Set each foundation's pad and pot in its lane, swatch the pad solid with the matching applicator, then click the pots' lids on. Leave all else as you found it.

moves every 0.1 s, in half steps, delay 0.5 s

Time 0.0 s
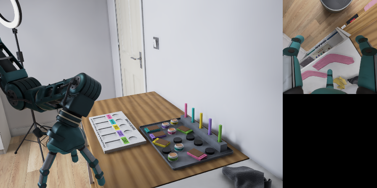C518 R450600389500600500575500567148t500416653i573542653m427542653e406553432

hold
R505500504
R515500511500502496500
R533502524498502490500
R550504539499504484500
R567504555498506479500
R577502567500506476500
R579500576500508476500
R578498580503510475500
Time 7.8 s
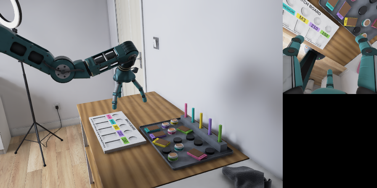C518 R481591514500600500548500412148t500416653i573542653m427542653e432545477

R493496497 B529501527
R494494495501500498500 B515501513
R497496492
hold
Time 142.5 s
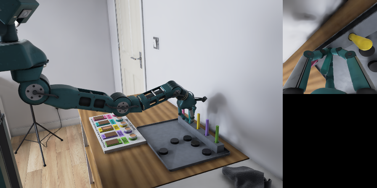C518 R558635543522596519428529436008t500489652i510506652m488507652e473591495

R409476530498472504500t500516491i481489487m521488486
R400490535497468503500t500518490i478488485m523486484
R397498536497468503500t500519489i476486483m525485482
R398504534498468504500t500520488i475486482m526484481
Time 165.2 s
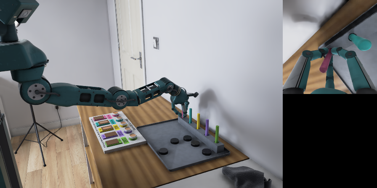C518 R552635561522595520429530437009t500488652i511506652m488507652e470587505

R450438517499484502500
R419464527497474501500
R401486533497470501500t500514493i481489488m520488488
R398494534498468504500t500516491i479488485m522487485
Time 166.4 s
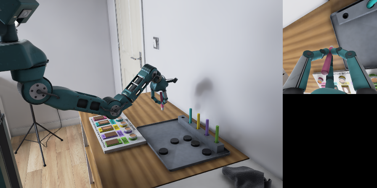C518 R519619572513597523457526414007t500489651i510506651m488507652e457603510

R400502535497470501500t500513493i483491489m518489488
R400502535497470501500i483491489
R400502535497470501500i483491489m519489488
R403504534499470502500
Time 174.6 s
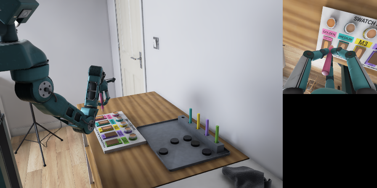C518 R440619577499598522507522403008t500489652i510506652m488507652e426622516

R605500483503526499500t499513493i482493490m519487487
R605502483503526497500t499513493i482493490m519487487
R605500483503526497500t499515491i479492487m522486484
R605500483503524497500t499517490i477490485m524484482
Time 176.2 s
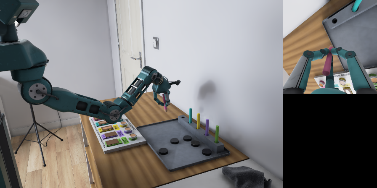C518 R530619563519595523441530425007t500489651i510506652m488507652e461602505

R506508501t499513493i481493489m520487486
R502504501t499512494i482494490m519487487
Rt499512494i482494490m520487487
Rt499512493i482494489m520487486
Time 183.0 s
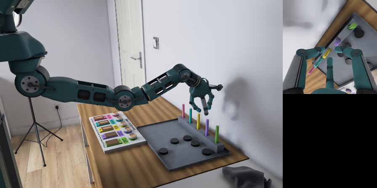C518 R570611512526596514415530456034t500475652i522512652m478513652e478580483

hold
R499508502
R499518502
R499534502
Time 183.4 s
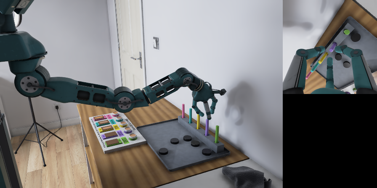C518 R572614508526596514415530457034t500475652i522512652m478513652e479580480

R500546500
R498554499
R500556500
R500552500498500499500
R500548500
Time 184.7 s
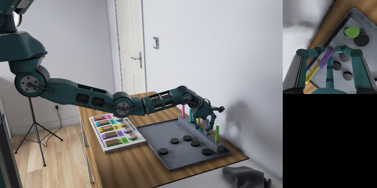C518 R571635508526596513415529457034t500475652i522512652m478513652e476586480

Rt500505500
Rt500505500i496498500m503498500
Rt500505500i496498500m503498500
Rt500505500i496498500m503498500
Rt500505500i496498500m504498500
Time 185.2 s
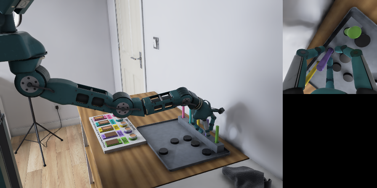C518 R571635508526596513415529457032t500476652i521512652m479512652e476586480

Rt500505500i496498500m504498500
Rt500505500i496498500m504498500
Rt500505500i496498500m504498500
Rt500500499i496498500m504498500
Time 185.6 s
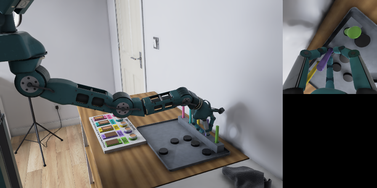C518 R571635508526596513415529457020t500484652i516509652m483510652e476586480

Rt500505497i495497497m505497497
Rt500513493i485492491m515492491
Rt500521489i477487483m523487484
R500498500t500522487i475486481m525486482
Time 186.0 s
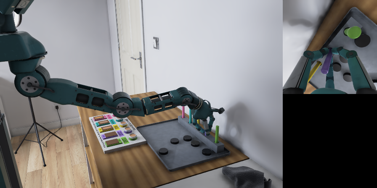C518 R571635508526596513415529457011t500488653i512507653m486508653e476586480

R498484499t500520488
R497466501i476486482
R492440503501496498500
R482424505501488498500
R452438513503478499500
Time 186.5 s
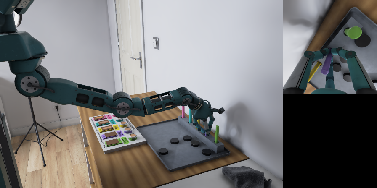C518 R572635508526596513415529457008t500490652i510506652m488507652e476586480

R422464521503468499500
R404488526500462500500
R401494529500460500500
R402500532502460501500
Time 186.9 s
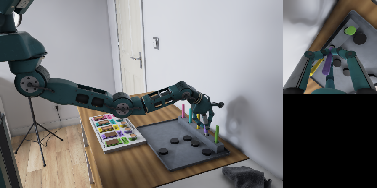C518 R570626509527595514416530455007t500490652i510506652m488507652e476586480

R402502530502460501500
R403504528502462501500
R402504530502462501500
R402504530502462501500
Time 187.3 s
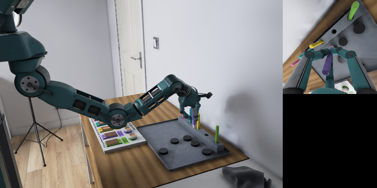C518 R552619514524595521431532435007t500490652i510506652m488507652e468600479

R402504530502460501500
R402504530504460502500
R402502530504460502500
R404502531502462501500
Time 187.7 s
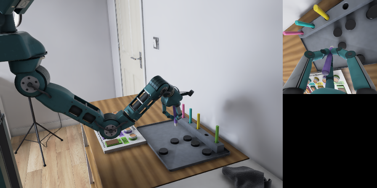C518 R531619520518594528452533419007t500490652i510506652m488507652e461610478

R404502531502462501500
R404506531503460503500
R405508529503460503500
R413512526503464503500
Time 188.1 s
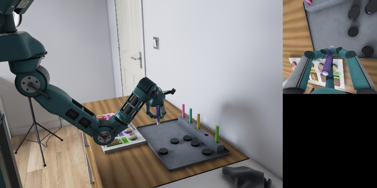C518 R513619525511594533473535410007t500490652i510506652m488507652e455615478

R423516524502470501500
R442518520502478501500
R463522514501484503500
R481518507
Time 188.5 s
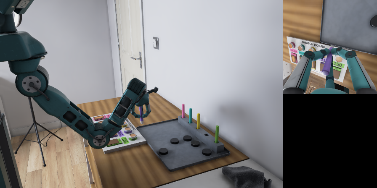C518 R490620532500593536502536407007t500490652i510506652m488507652e447621481

R495510502
R500504500
hold
hold
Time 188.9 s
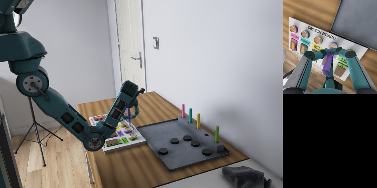C518 R477624536493593536518537409007t500490652i510506652m488507652e441624482

hold
R500504496
R501510494
R501518494
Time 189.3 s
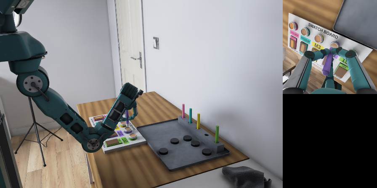C518 R476626537492593536519537409007t500490652i510506652m488507652e440625481

R500520496
R499516497
R500510500
R500508500500500500500
R499506502
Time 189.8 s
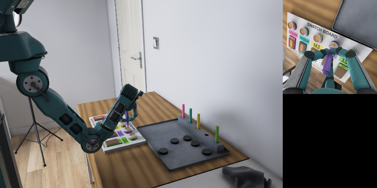C518 R476628536492593536519537409007t500490652i510506652m488507652e439626480

R497494501
R490482498
R467482489
R444494478
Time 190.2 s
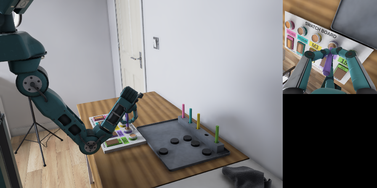C518 R476629535493593537519538409007t500491652i510506651m488507651e438626480

R434510476
R439520479
R458524485
R478520490
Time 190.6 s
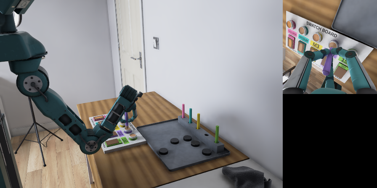C518 R475627535493593537519537409007t500491652i510506651m488507651e438626480

R480510491
R470506488
R458504485
R453502483t500518489i476487483m526485480
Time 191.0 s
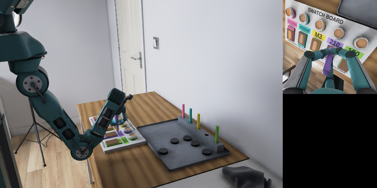C518 R461630530493593537519537409007t500491652i510506651m488507651e427632476

R457502484i477488484
R470502488
R496502498
R521504507i477488484
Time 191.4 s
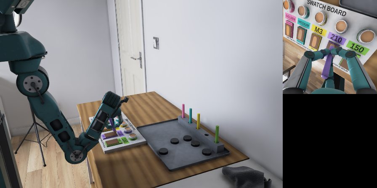C518 R456631527493593537519538409007t500491651i510506651m487507652e422634474

R539504516i477488484
R548504520i476488484m526485481
R546504519i475487482m525486482
R534502513i474487481m524486483
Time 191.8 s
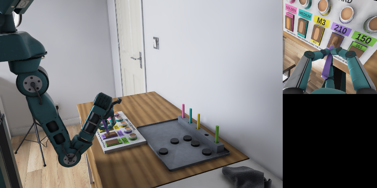C518 R450631525493593537519538409007t500491651i510506651m487507652e418635472

R509502504i474487481
R484502492i474487481
R463502485i474487481
R455502483i474487481
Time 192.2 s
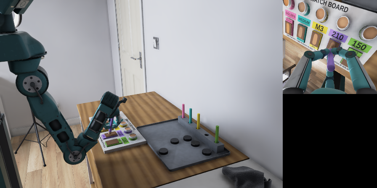C518 R458631528492593536519537409007t500491651i511506652m488507650e424633474

R458502485t500518490i475487482m525486482
R468502488i476488483m526485481
R479494493i476488483
R489486495i476488483
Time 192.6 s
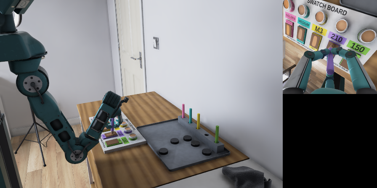C518 R455631527493593537519538409007t500491651i510506651m488507651e422633474

R496474498i476488483
R500470500i476488483
R500476500i476488483
R500486500i475488483
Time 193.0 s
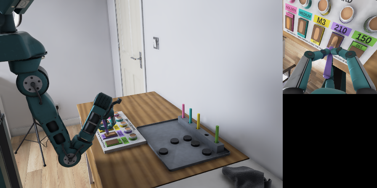C518 R448631525493593537519537409007t500491652i510506651m487507651e417635472

Ri475488483
Ri475488483
Ri475488483
Ri475488483
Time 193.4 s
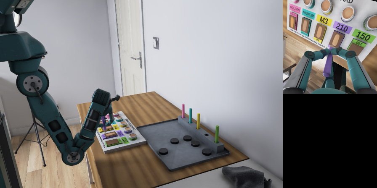C518 R448626524493593537519537409007t500491652i510506651m487507652e422634474

R500498500i475488483
R507488499500504500500i475488483
R521476498500508500500i475488483
R552472493500518500500i475489483
R585476489498528499500i475489483
R604486484498534499500i475489483
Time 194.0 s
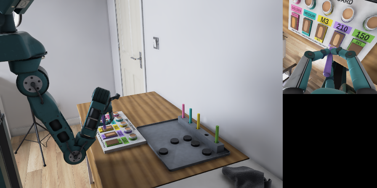C518 R448625524493593537519537409007t500491652i510506651m487507651e423633474

R611492483497534501500i475489483
R613498484497534501500i475489483
R612500486496534498500i475489483
R612500486496536498500t499517490i475489483
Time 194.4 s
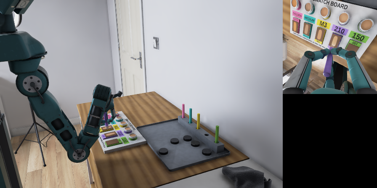C518 R453621524495593537513537408007t500491652i510506651m487507651e428631475

R613500484498536499500t499517490i475489483
R613500484498536499500t499517490i475489483
R613500484496536498500t499517490i475489483
R613500484496536498500t499517490i475489483
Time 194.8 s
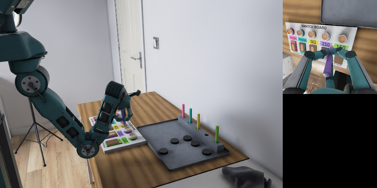C518 R476619521503593536490536407007t500491652i510506651m487507651e439627475

R612502486499534497500t499517490i475489483
R612502486499534497500t499517490i475489483
R614500487498536499500t499517490i475489483
R614500487498536499500t499517490i475489483
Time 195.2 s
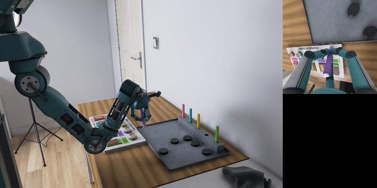C518 R500619517511594532467534412007t500491652i510506651m487507651e447622475

R612500486498536499500t499517490i475489483
R612502486498536499500t499517490i475489483m527485480
R610504487498534499500t499517490i475490483m527485480
R603508488498532499500t499517490i475490483m527485480
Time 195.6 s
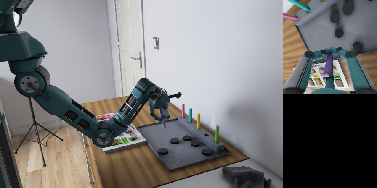C518 R527619514519595526443532424007t500491652i510506651m487507651e459612476

R591514489498528499500t499517490i475490483m527485480
R567520494498520499500t499517490i474490483m527485480
R546522497499514497500t499517490i474490483m527485480
R524518500499508497500t499517490i474490483m527485480
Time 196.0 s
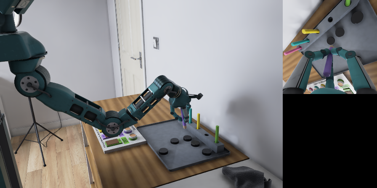C518 R551619510523595519425530441007t500491652i510506651m487507651e469599478

R508510502t499517490i474490483m527485480
R501504503t499517490i474490483m527485480
Rt499517490i474490483m527485480
Rt499517490i474490483m527485480
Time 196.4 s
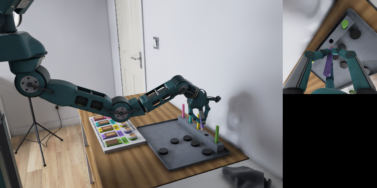C518 R567622508525596514416529454007t500491652i510506651m488507651e475589479

Rt499517490i474490483m527485480
Rt499517490i474490483m527485480
Rt499517490i474490483m527485480
Rt499515492i476491485m525487483
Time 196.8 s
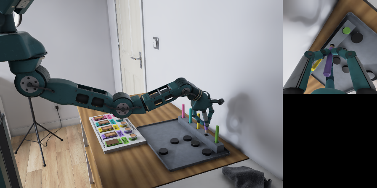C518 R570624508526596513415529457007t500491652i510506651m488507651e476586480

R500502500t499512494i480493488m521489486
R502506501t499510495i482495490m519490488
R501512503t499509495i484496491m517491489
R501514503t499508496i486497493m516492490
R499518502t499507497i486497493m515492491
R500518500t499506497i487497494m514493492
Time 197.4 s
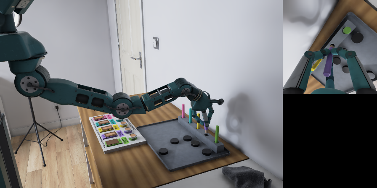C518 R570625508526596513415529457007t500491652i510506651m487507652e476586480

R504516500t499506497i488497494m514493492
R508514502t499506497i488498494m513493492
R510514502t499506497i488498494
R509514504t499506497i488498494
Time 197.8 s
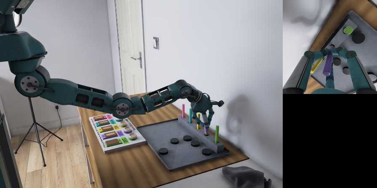C518 R570627508526596513415529457008t500490652i511506652m487507651e476586480

R505516503t499506497i488498495m513494493
R502516501t499506497i489498495m512494493
R501516498t499506497i489498495m512494493
R500516500t499506497i489498495m512494493
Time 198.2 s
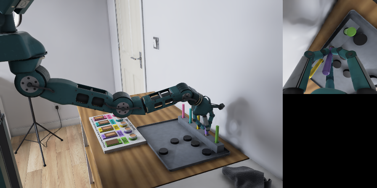C518 R572631509526596513415529457008t500490652i511506652m487507651e477584480

R502510501t499506497i489498495
R502506501t499506497i489498495
R500504500t499506497i489498495m512494494
Rt499506497i489498495m512494494
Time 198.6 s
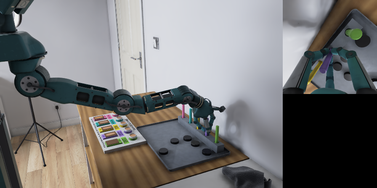C518 R572634509526596513415529457009t500490652i511506652m487507651e478583480

Rt499506497i489498495m512494494
Rt499506497i489498495m512494494
Rt499504498i491498497m509495496
Rt500501499i497499499m503498499
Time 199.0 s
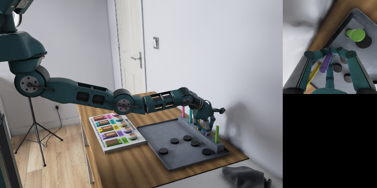C518 R572635509526596513415529457009t500489652i511506652m487507651e478583480

Rt500499500i501500500m499500500
R500504500501502503500t500499500i501501500
R500502500t500498500i502501500m499501500
R500488500500500500500t500498500i502501500m498501500
R500468500t500493500i505503500m495503500
R500436500t500488500i509505500m490506500
R502410496m492505501
R507402481501504498500m496502501
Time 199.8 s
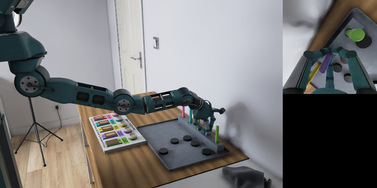C518 R572636509526596513414529457012t500488653i512507652m486508651e478582480

R512410459501510498500m500500501
R516434441501514498500
R519458431502514496500
R516476441502512496500
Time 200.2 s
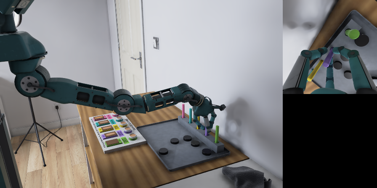C518 R572629509526596513414529457023t500481653i517510652m482511651e478583480

R514482456501508498500
R507488475500504500500
R503494488500502500500
R502500496
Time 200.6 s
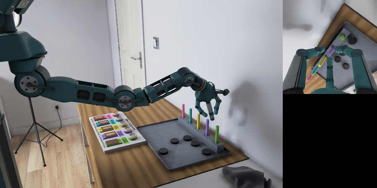C518 R575611501528595512412531463034t500475653i522513652m478513653e480578477

hold
R500500500
hold
hold
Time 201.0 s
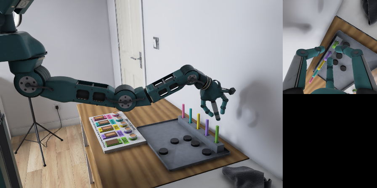C518 R578607491530595511411532468034t500475653i522513652m478513653e481576473

hold
R500504500
R500514500e499516502
R500530500e500532500
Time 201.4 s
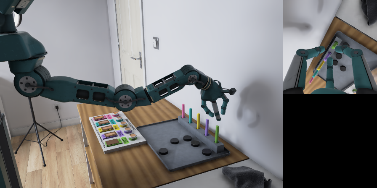C518 R578606491530595511411532469034t500475653i522513652m478513653e481576473

R500536500e500540500
R502530501e500532500
R500516500
hold
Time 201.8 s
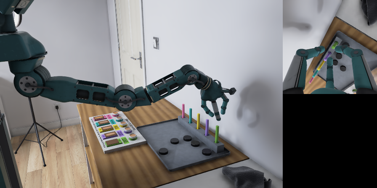C518 R578607491530595511411532469034t500475653i522513652m478513653e481577473

hold
hold
hold
R500510500
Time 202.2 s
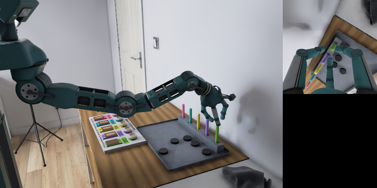C518 R578614491530595511411532469034t500475653i522513652m478513653e481583473

R499518502
R499534502499500502500
R500546500
R500554500499500502500
